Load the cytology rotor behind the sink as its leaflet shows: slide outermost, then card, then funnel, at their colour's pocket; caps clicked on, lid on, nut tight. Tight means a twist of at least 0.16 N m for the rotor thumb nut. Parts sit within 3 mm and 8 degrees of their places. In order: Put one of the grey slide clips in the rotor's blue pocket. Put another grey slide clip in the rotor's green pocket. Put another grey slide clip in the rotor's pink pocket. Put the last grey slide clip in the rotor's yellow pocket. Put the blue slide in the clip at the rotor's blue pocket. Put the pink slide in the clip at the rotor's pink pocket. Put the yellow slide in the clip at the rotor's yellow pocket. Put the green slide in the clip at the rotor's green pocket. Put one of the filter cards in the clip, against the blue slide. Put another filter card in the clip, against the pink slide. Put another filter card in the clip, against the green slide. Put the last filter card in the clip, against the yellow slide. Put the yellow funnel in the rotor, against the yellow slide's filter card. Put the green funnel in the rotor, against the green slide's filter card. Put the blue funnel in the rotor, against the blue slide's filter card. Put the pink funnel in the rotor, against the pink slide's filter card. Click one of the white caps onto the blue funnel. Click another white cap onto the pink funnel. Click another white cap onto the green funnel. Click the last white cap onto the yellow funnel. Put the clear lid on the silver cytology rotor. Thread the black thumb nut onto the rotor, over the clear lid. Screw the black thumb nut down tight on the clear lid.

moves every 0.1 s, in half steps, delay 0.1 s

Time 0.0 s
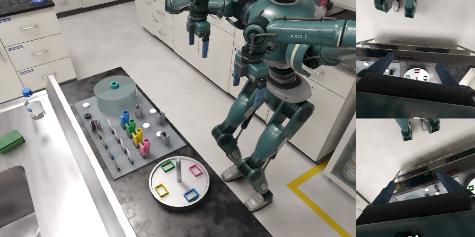C543 R518638504500600499539500408110e495614569 L553637426500600500538500408110e620574394

hold
R500494500 L500494500
R500482500e500482500 L500482500e500482500
R500464500e500464500 L500464500e500464500
R500454500e500454500 L500454500e500456500
R500450500e501454497 L500450500e501456502
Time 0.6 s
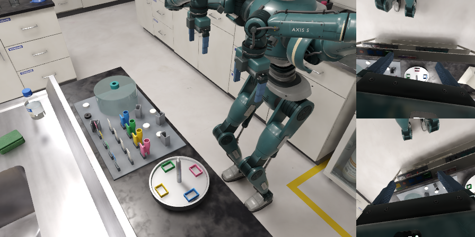C543 R518631504500600499539500408110e495607569 L553630426500600500538500408110e621568394

R500456500e499458498 L500456500e501458502
R500460500e500460500 L500460500e500460500
R500468500e499464503 L500468500e499462498
R500482500e499476503 L500482500e498472497
hold
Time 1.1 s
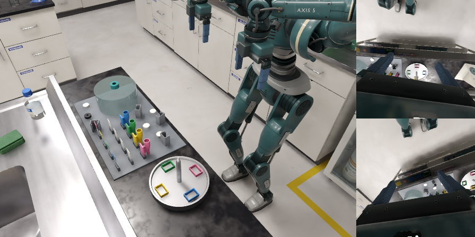C543 R518621504499600499539500408110e495597569 L553620426500600500538500408110e620557394

hold
hold
R500498500
R500500500500500500460
R498514497500502500460e500500504
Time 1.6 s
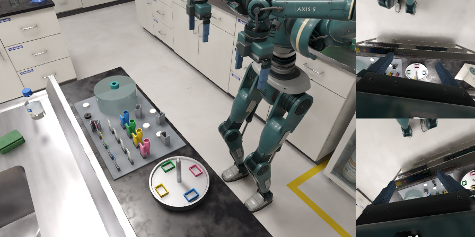C543 R518622504500600499539500408104e495597569 L553620426500600500538500408110e620557393

R492536490500506500460e501494511
R481572474500516500460e501488511
R463610454500528500461e500494496
R444628433500540500500e496528468
R432632414499548498500e496556438 Le498500501
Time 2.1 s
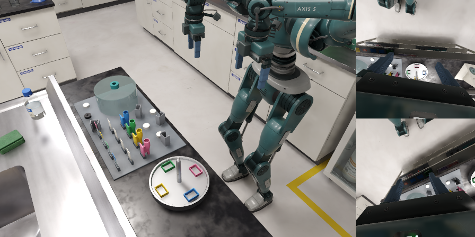C543 R510644494500600500519500402059e495598567 L553620426500600500538500408110e620558394

R427616406500554500500
R423592403498556501500
R424572405498556501500
R425566407498554501500
R434556413499548503500
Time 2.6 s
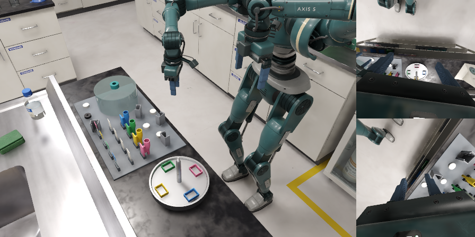C543 R489669469501600500468501405047e498610543 L553620426500600500538500408110e620557394

R446544427499542503500
R463526450498530501500
R481512474498516501500
R491504489
hold
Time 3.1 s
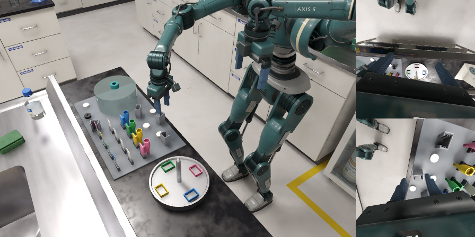C543 R480676458500600500447500415047e504613528 L553620426500600500538500408110e620558394

hold
hold
hold
R489500504501516502500
R477502508500528504500
R483510507499520503500
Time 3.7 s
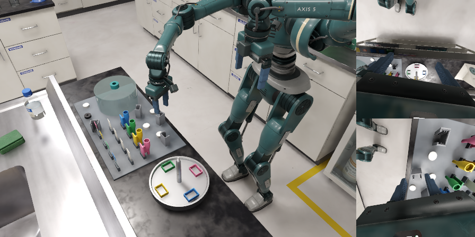C543 R477676458498600500438499421047e504613528 L553620426500600500538500408110e620558394

R495518503
R500526500
R499532498500500500500
R500534500
R500532500
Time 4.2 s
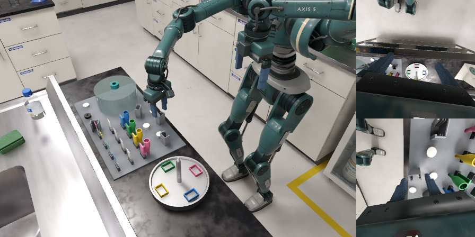C543 R477684459499600500436499423047e506617527 L553620426500600500538500408110e620558394

R500526500
R500518500
R500508500
hold
R500500500500500500460
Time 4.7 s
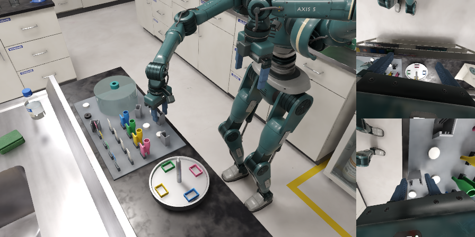C543 R477688459498600500436499423047e506619526 L553620426500600500538500408110e620558394

R500500500500500500460
R500500500500500500460
R500500500500500500466
hold
hold
R503484501500502500500
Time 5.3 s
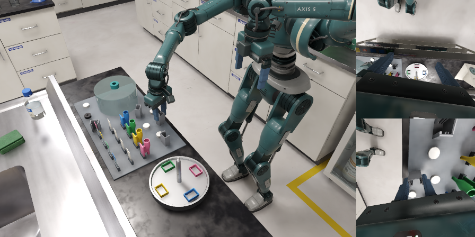C543 R477688459498600500436499423033e507619526 L553620426500600500538500408110e620558394

R508464502500506500500
R527440512500516500500
R554424523500530500500
R580416533501546497500
R599414541501558497500
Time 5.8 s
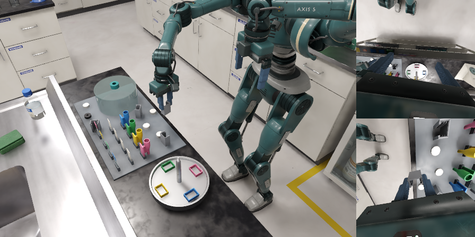C543 R488671463498600500420498440033e500611537 L553620426500600500538500408110e620558394

R599416541501556497500
R586416535503550496500
R558418525503534496500
R530422513502518499500
R514444504502508499500
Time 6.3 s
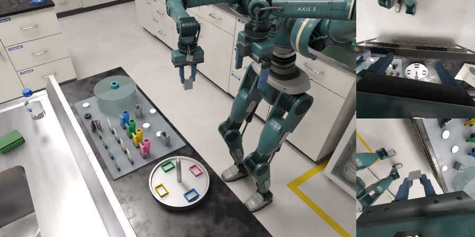C543 R507648471499600500403499474033e497601545 L553620426500600500538500408110e620558394

R505468502
R500488500
hold
hold
R502502499
B504503503
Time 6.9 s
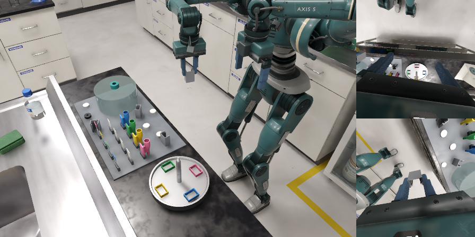C543 R507644471500600500403500475033e497599544 L553620426500600500538500408110e620558394

B510508508
B516514514
B522519520
B528524524
B533529528
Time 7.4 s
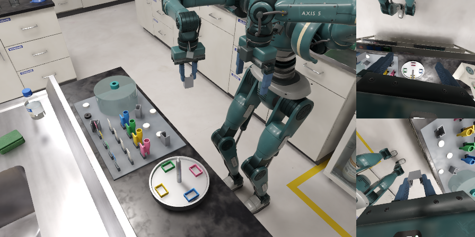C543 R505645457500600500405500470033e490599526 L553620414500600500543500410110e622558383

B537532532
B539534534
B541536536
B542537536
B541536536
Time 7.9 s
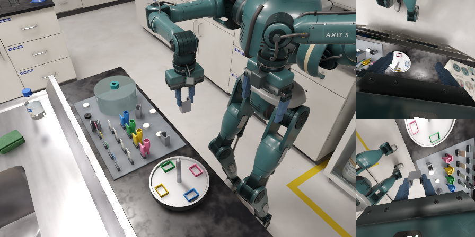C543 R502645418500600500409500458033e478599484 L555620382500600500554500416110e627558360

B539535535
B537533533
B534529529
B529525525
B524520521
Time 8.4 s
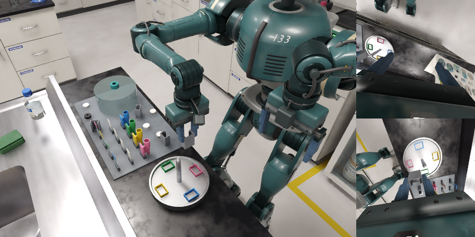C543 R504645381500600501415500447033e472599445 L561620352500600500564500423110e635558340

B519516516
B512510511
B505504505
hold
hold
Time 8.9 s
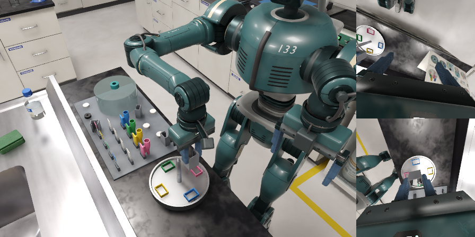C543 R506645368500600501418500443033e471599434 L564620341500600500568500426110e638558334

hold
hold
hold
hold
R500508500
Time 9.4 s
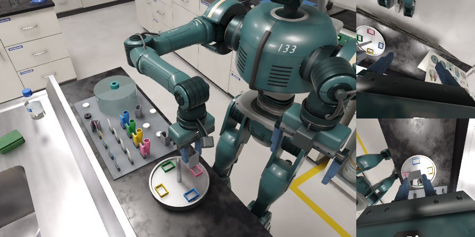C543 R505645368500600500418500443033e471599434 L564620342500600500567500426110e638558334

R499518498498500501500
R499538498498502501500
R499558498497502499500
R499568498
R500572500
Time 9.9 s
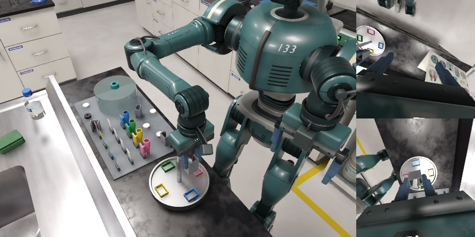C543 R505655368500600499417499444033e470606435 L564620342500600500568500426110e638558334

R502574499
R500572500
R500570500
R500562500
R502544499
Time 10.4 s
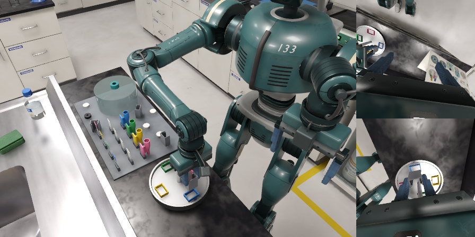C543 R505675368500600499417499444033e471615435 L564620342500600500568500426110e638558334

R500524500
R500510500
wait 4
R500500500
R500502500
R500506500498502501500
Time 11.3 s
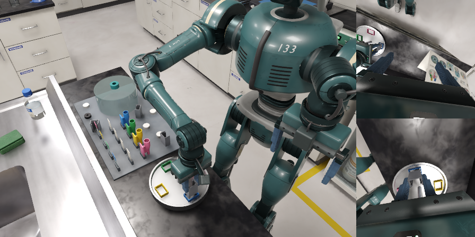C543 R505680368499600499417499444033e472617435 L564620342500600500568500426110e638558334

R500508500
R500508500500500500500
R500508500
R502508499
R500508500
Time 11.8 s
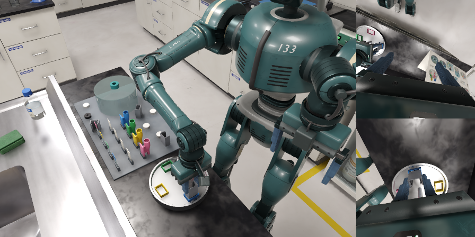C543 R505682368499600498417498444033e472618435 L564620342500600500568500426110e638558334

R500508500
R500508500
R500508500
R500506500
R500504500
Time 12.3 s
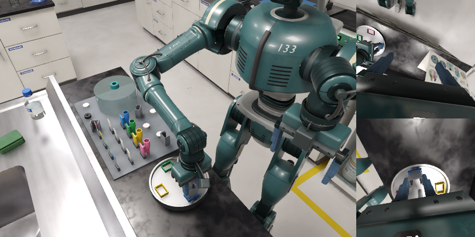C543 R505684368499600498417498444033e472619435 L564620342500600500568500426110e638558334

hold
hold
R500502500500500500514
R500500500500500500510
R500500500
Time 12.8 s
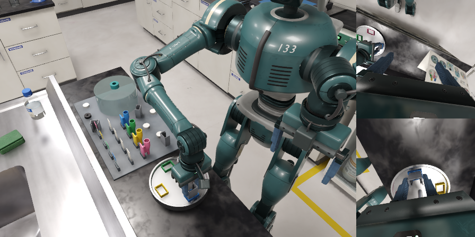C543 R505685368499600498417498444043e472619435 L564620342500600500568500426110e638558334

hold
R500488500
R500468500
R498446501500500500504
R498430501
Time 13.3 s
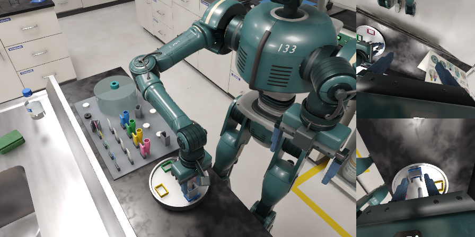C543 R505678368499600498417498445047e471616435 L564620342500600500568500426110e638558334

R493420504
R484414513500502500500
R465420531500506500500
R436434554502508499500
R415458570502512499500
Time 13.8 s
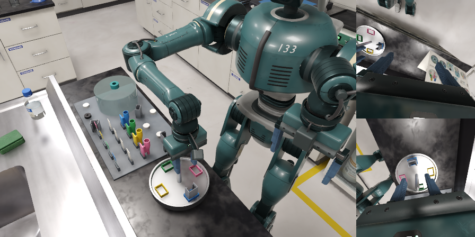C543 R497656375499600498415498448047e465606443 L564620342500600500568500426110e638558334

R405482580502514499500
R401498585502514499500
R399502586500512500500
R399502586501514502500
R399500586503514501500
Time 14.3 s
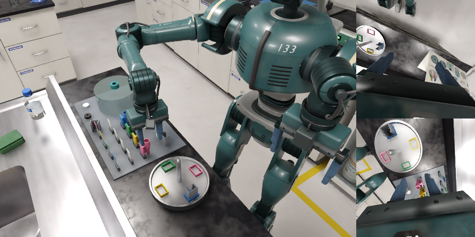C543 R469654398499600498409499460047e457605473 L564620342500600500568500426110e638558334

R400500583502514499500
R400500583502514499500
R399502586502514499500
R400502583500514500500
R398512584501514502500e512492555
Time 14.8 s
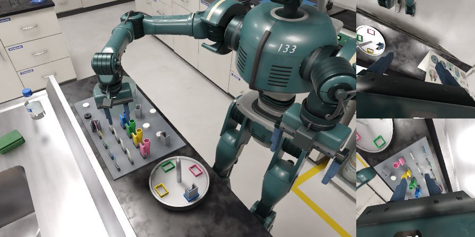C543 R441654422500600499404500472047e459604495 L564620342500600500568500426110e638558334

R398528584501514502500
R400544583500514500500
R403560581500514500500
R419566568501512502500
R440566549501508502500
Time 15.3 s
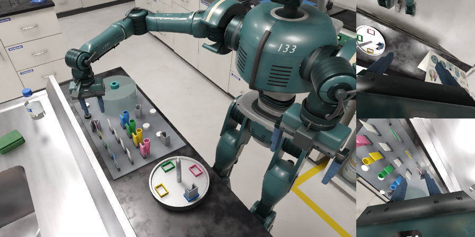C543 R415667444500600499401500485047e461607503 L564620342500600500568500426110e638558334

R464552527501504502500
R485534510
R498518501
hold
R501500497
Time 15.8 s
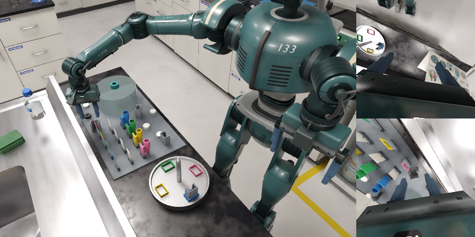C543 R410676448500600500401500486047e461609502 L564620342500600500568500426110e638558334

hold
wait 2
R504500507500502500500
R510502513
R508510510
R502520503
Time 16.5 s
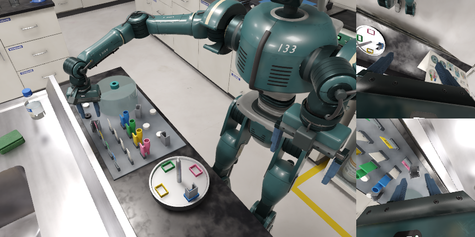C543 R412676450499600500401499487047e462609504 L564620342500600500568500426110e638558334

R498530501
R500534500
R502534499
R500534500
R500526500
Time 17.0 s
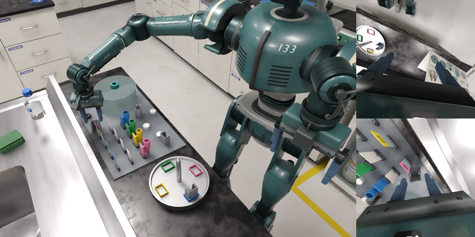C543 R412684450500600500401500487047e462612502 L564620342500600500568500426110e638558334

R500518500
R500510500
hold
hold
R500498500501500502460
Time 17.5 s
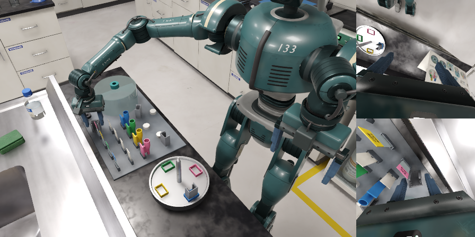C543 R412688450500600500401500487047e462613502 L564620342500600500568500426110e638558334

R500498500501500502460
R498500501500500500460
R498500501500500500463
hold
hold
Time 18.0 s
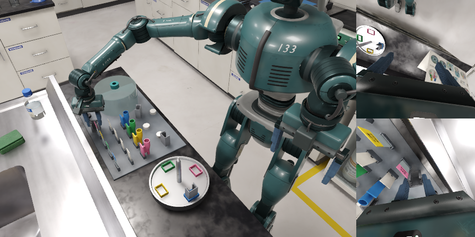C543 R411688450499600501401499487033e462613502 L564620342500600500568500426110e638558334

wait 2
R500482500
R500462500
R500438500
R502422499
R510416492
